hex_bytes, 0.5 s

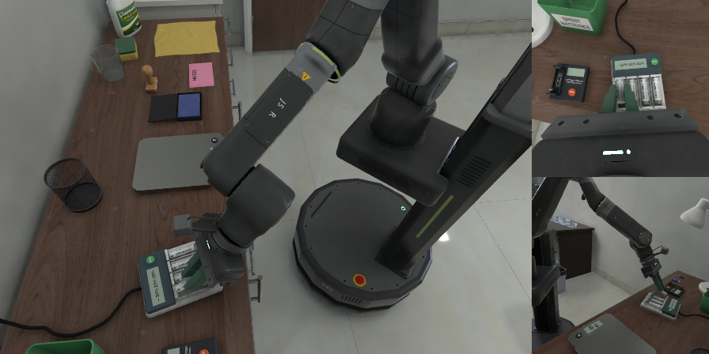R -122 566 204, -56 80 -22, -37 0 93, 14. Camera 1436, 2 80 61, 100 -2 0

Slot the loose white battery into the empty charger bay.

7878058C6800800800E96
